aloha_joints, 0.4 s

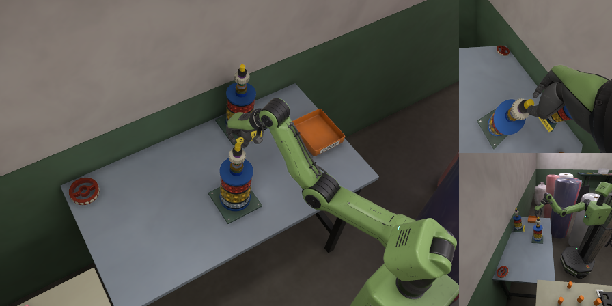R joints 77 -11 65 -105 -4, 695 -38 368, 0 0 -100, 97 24 0, 11, tips 15 28 124, 16 65 126, 6 44 73, -10 40 65. Torso joints 583. Base. Camera 41 610 1590, 43 -40 -81, -66 -75 2
[1.338, -0.191, 1.137, -1.838, -0.076, 0.12, 0.015, 0.028, 0.124, 0.016, 0.065, 0.126, 0.006, 0.044, 0.073, -0.010, 0.040, 0.065, 0.583, 0.000, 0.000, 0.000]

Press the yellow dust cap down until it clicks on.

[1.338, -0.191, 1.138, -1.837, -0.075, 0.00, 0.015, 0.035, 0.124, 0.017, 0.054, 0.125, 0.006, 0.044, 0.073, -0.010, 0.040, 0.066, 0.583, 0.000, 0.000, 0.000]
